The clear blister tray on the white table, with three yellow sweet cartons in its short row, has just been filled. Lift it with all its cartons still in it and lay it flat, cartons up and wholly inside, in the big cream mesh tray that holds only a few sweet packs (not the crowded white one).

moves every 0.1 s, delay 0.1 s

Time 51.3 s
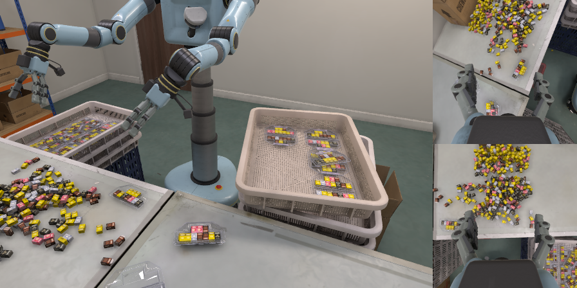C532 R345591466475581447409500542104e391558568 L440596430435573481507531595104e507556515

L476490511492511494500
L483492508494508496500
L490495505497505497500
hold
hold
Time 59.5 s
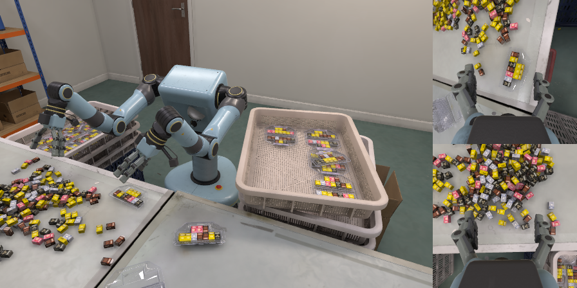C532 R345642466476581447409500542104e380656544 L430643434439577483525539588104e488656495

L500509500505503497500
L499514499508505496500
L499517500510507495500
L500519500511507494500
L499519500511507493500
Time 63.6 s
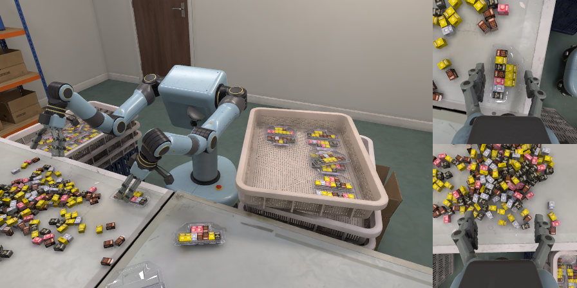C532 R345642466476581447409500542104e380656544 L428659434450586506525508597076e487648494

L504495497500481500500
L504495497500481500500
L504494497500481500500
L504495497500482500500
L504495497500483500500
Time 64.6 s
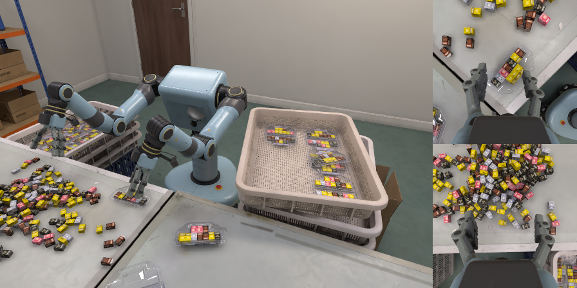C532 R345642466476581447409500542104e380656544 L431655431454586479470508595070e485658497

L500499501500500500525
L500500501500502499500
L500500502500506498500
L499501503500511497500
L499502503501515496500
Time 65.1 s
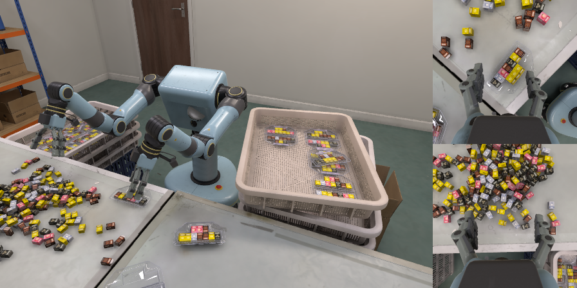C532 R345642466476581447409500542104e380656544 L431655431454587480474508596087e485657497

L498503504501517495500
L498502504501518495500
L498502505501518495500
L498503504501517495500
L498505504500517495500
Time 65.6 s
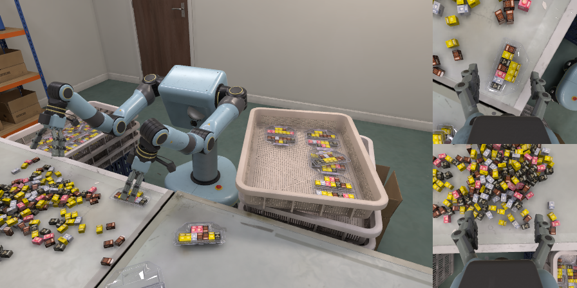C532 R345642466476581447409500542104e380656544 L430657433458591495505507600095e484648495

L498507504500517495500
L498510504500514496500
L498513503500508498500
L498513502500503499500
L498510501
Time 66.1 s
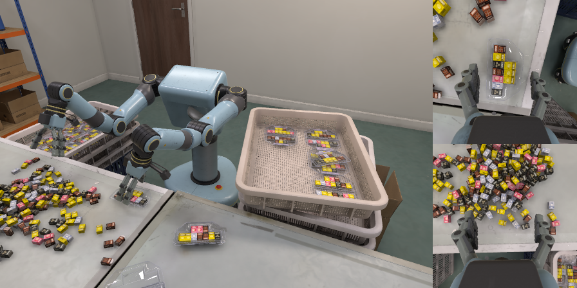C532 R345642466476581447409500542104e380656544 L428662435465594506531505595095e483641495

L499505501
hold
hold
hold
L500499500500501500475
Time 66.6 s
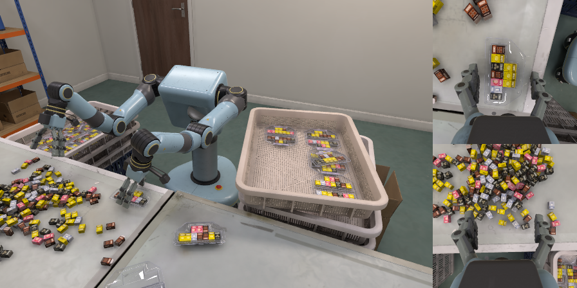C532 R345642466476581447409500542104e380656544 L428665435466594506531505595095e483643496

L500500499
hold
hold
hold
hold
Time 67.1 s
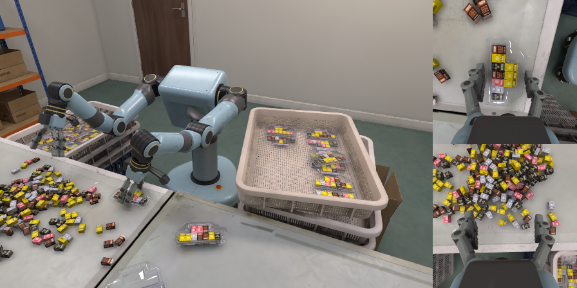C532 R345642466476581447409500542104e380656544 L428665434466594507532505595075e483642495

L500498500500500500493
L500499501500500500504
hold
hold
hold
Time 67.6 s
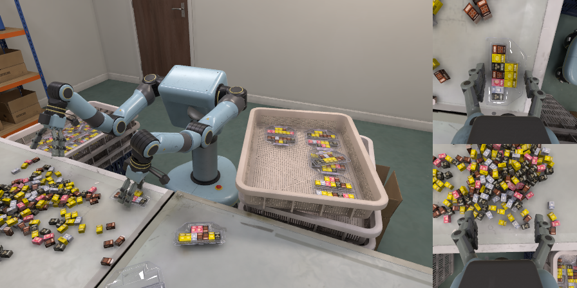C532 R345642466476581447409500542104e380656544 L428665435466594507532505595075e483642496

hold
L500494500499499500500
L500490499499496501500
L501488498499490501500
L502490498499485501500
L502492498499483501500
L502494499499482501500
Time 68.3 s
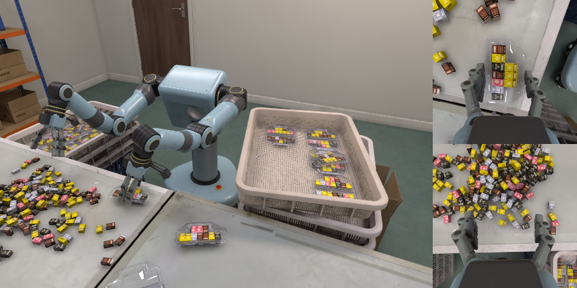C532 R345642466476581447409500542104e380656544 L428661434464593501519507598075e483644496

L503495499499482501500
L503495499499482501500
L503496498499482502500
L503496498499481502500
L503497498500481501500
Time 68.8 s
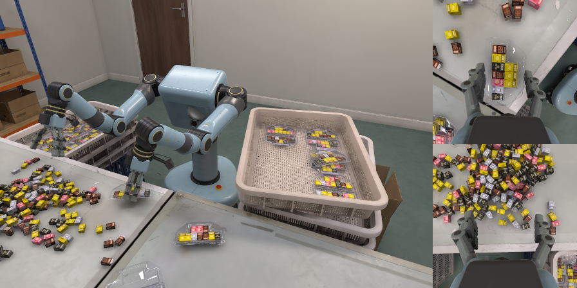C532 R345642466476581447409500542104e380656544 L429659433464592487486509599075e482651498

L503496499500482501500
L503496499500483501500
L502497499499484501500
L502497499499488500500
L502498500500492500500
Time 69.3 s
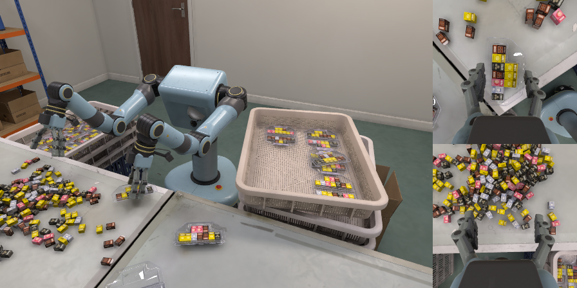C532 R345642466476581447409500542104e380656544 L431657432468591475454508589075e480655500

L501498500
hold
hold
hold
R500498501 L500498501499500500500
R500494501e500495501 L500494501e500496501
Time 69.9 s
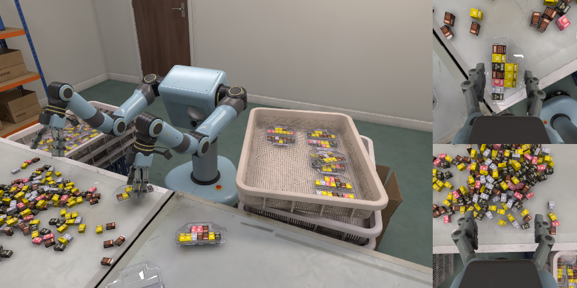C532 R345642466476581447409500542104e380656544 L431657431470591473448508585075e479655500

R501488501e501488502 L501489501e501488502
R501482502e502482504 L501483501e503481503
R501479502499500500500e502478505 L501479501e503477504
R500477501e502475505 L500477501e503473504
R500474501e502471505 L500473501e503470504
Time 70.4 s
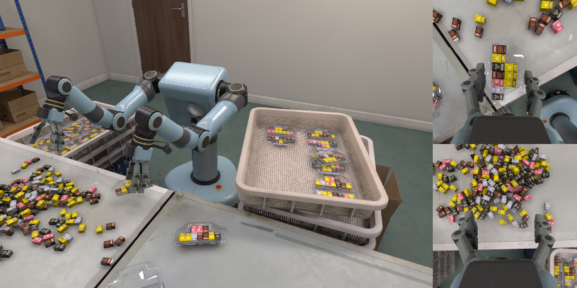C532 R345635466476581446409500542104e381649545 L431650431470591472448509585075e480648501

R501474501e503472505 L501474501e503471504
R501477501e503474505 L501477501499500501500e503474504
R501479501e503475505 L501478500e503474505
R500478501e503474505 L500477500e503471505
R500477501e503473505 L500477501e503470505
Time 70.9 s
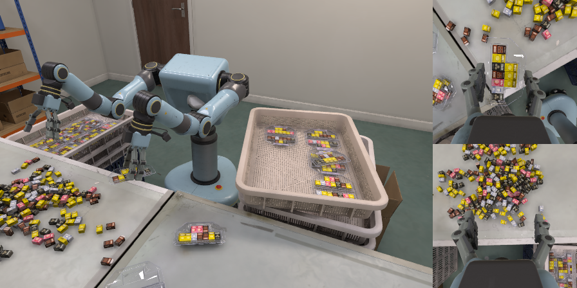C532 R345623466476581446409500542104e382634548 L431638432469591472448509585075e481633503

R500477500e503473505 L501478501e503471505
R500478501e503474505 L501479500e503471505
R501478501e503474505 L500478500e503470505
R500477500e503473505 L500476501e502469505
R500478500e503473505 L500477501e502470505
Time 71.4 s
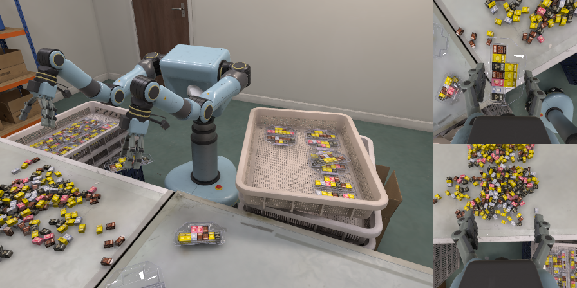C532 R345611467476581446409500542104e383619550 L431626431469591472448509585075e483617506

R500477501e502473505 L501477501e503469505
R500477501e503473505 L500477501e503468505
R501476501e503472505 L500476501e502467504
R501477501e503472504 L500476501e502467504
R500477500e502472504 L500477500e503467504
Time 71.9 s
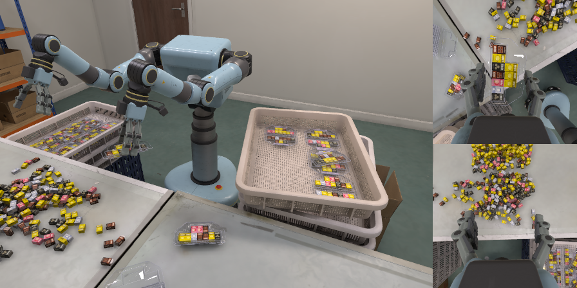C532 R345599466476581446409500542104e384604553 L431614432469591472448509585075e485600508

R500478500e502472504 L501477500e502467504
R500476500e502471504 L501477500e502466504
R500476501e502471504 L500476501500500500500e502465504
R501476501e502472504 L500477501e502465504
R500477501e502472504 L500477501e502465504
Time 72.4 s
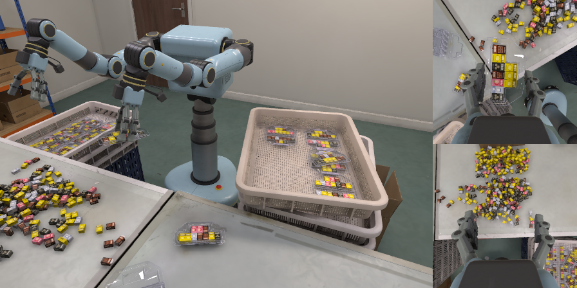C532 R345587466476581446409500542104e385589555 L431603431469591472448509585075e486583510

R500478500e502472504 L500477500e502464504
R500478500e502471503 L501476500e502462504
R500479500e502472503 L501478501e502462505
R501481501e502475503 L500481500e502464505
R501486501e501481502 L500485500500500500500e502468504
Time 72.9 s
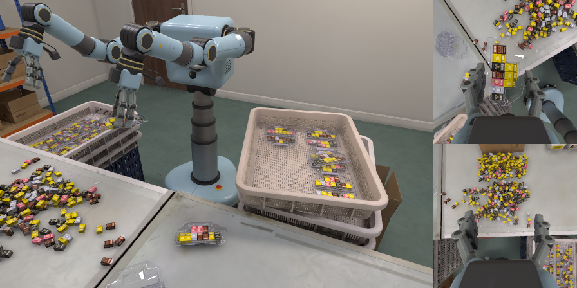C532 R345576466476581446409500542104e386574557 L431591431470591472448509585075e487563512

R500490500500500500500 L500490500e501477504
R500495500 Le501486501
hold
hold
hold
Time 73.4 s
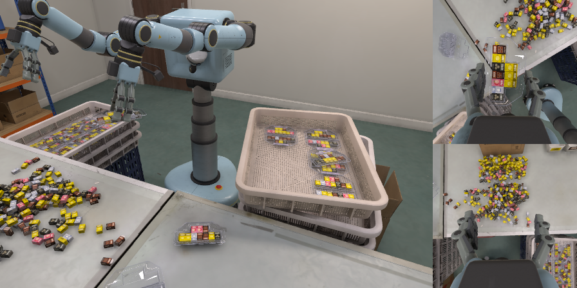C532 R345572466476581447409500542104e387568558 L431587431470591473448509585075e488553514

L510501498500498500500
L522506496500495500500
L536513493501492500500
L545517493501491500500
L549517495502490500500
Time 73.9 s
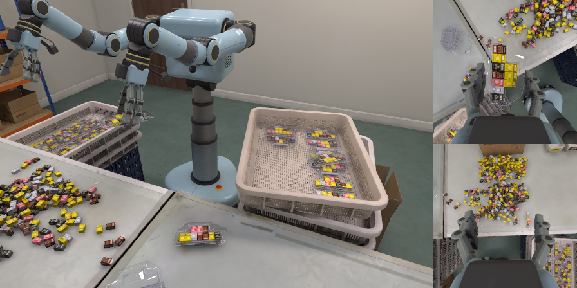C532 R345572466476581447409500542104e387568558 L439590429472591471443509582075e491567511

L550518497502490499500
L551517498501490499500
L551518500501490499500
L551517503502490500500
L551517505502490500500
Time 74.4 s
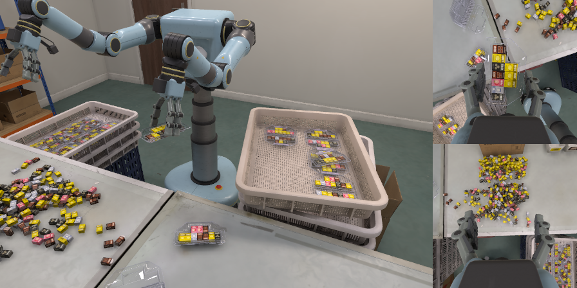C532 R345572466476581447409500542104e387568558 L465599427477592467430507571075e503588509

L551517507501490499500
L550516508501490499500
L550516510502490500500
L550516512502490500500
L550516514502491500500
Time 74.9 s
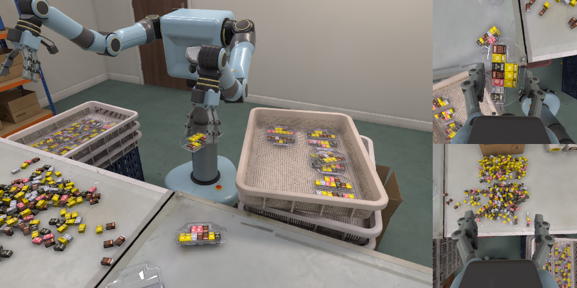C532 R345572466476581447409500542104e387568558 L491608430483592466418506557075e520603511

L549515515502491500500
L549515516501491500500
L549515518501491499500
L548515520502492500500
L547514520502492500500
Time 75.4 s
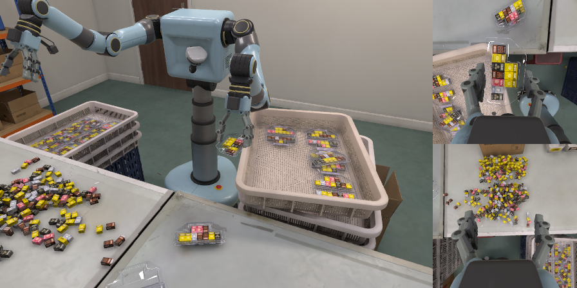C532 R345572466476581447409500542104e387568558 L516616438489593464410506543075e544613517

L547514521501492500500
L547514522501491500500
L546515524502492500500
L544518524502493500500
L539526522501494500500
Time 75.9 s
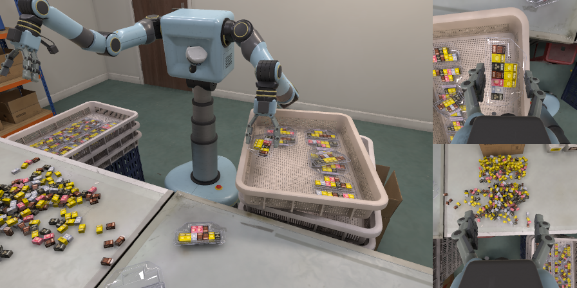C532 R345572466476581446409500542104e387568558 L540624449495593465404505529075e575613529

L533533519501494501500
L526540516501495501500
L520543513501496500500
L514540509
L508532505500499500500
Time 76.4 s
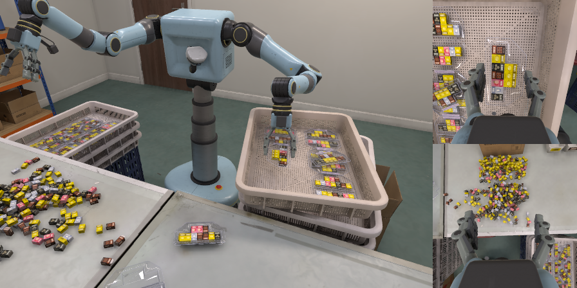C532 R345572466476581446409500542104e387568558 L556643458498594466402505520075e598601545

L504522503
L502514502
L500507501
hold
L500499500
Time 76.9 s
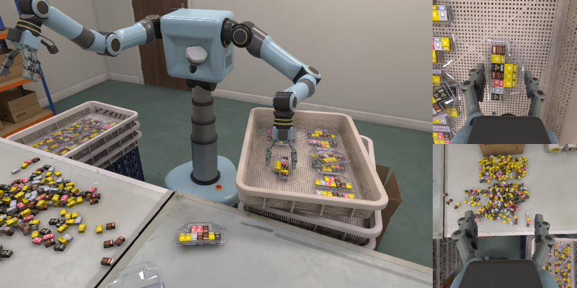C532 R345572466476581446409500542104e387568558 L558654459498594466402505519075e598605548

hold
hold
L500502500
L500504500
L500505501
L500505501
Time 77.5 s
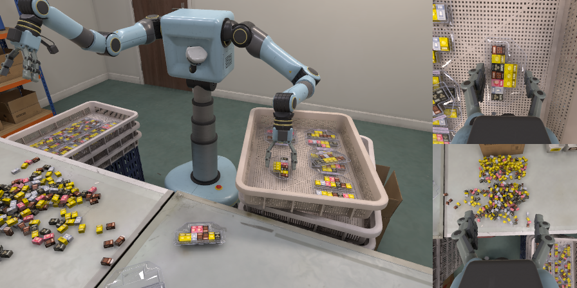C532 R345572466476581446409500542104e387568558 L558655459498594466402505519075e598606548

L500505501
L500505500
L500506500
L500506500
L500499500
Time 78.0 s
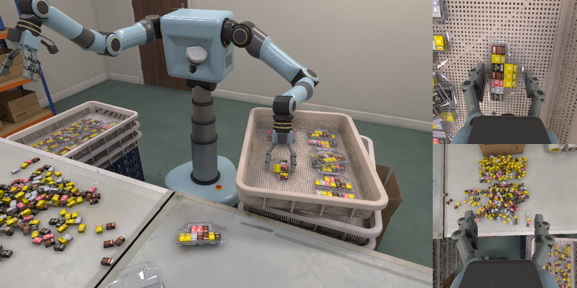C532 R345572466476581446409500542104e387568558 L558657459498594466402505519075e597607549

hold
hold
hold
hold
hold
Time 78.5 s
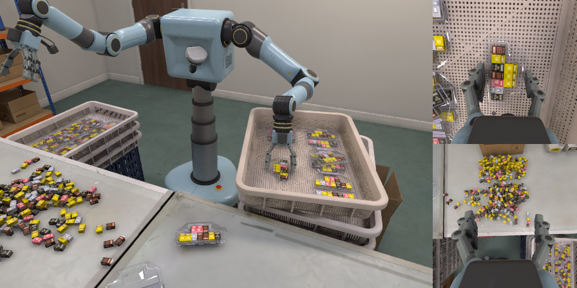C532 R345572466476581446409500542104e387568558 L558657459498594466402505519075e597607549

L500500501500500500520
hold
hold
L501499500
hold
hold
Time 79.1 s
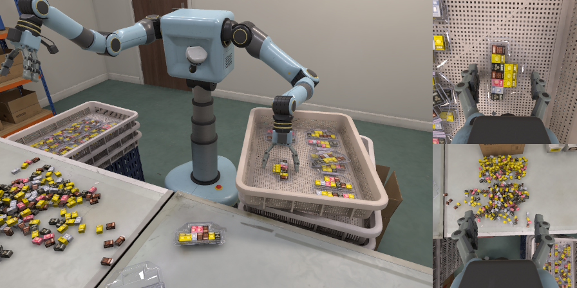C532 R345572466476581446409500542104e387568558 L558657459498594466402505519095e597607549

L500495501
L500488501
L500478501
L500467502
L500458501
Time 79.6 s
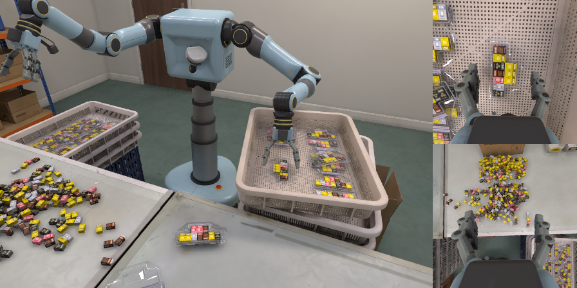C532 R345572466476581446409500542104e387568558 L558653459498594466402505519095e599603548

L500455500
L500457499
L500461499
L500469499
L500478500
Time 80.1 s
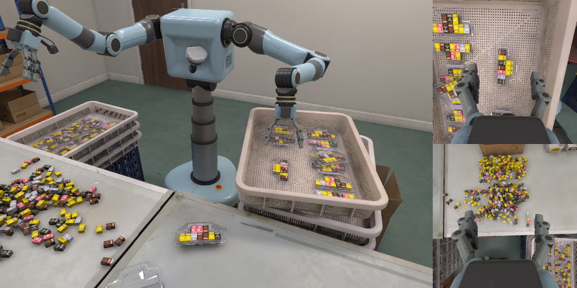C532 R345572466476581446409500542104e387568558 L558631459498594466402505519095e604587544

L500488500
L500495500
hold
hold
hold
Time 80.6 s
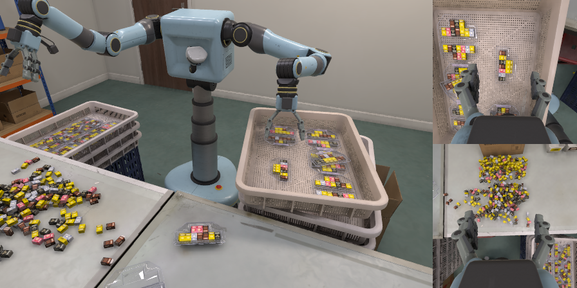C532 R345572466476581446409500542104e387568558 L558625459498594466402505519095e604584543

hold
hold
hold
hold
hold
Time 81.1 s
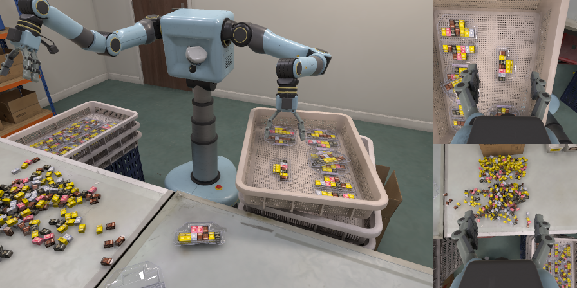C532 R345572466476581446409500542104e387568558 L558625459498594466402505519095e604584543

hold
hold
hold
hold
hold
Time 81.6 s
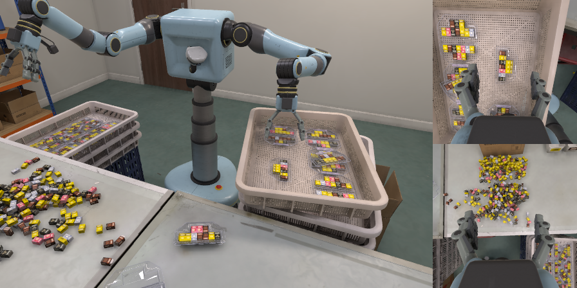C532 R345572466476581446409500542104e387568558 L558625459498594466402505519095e604584543

done
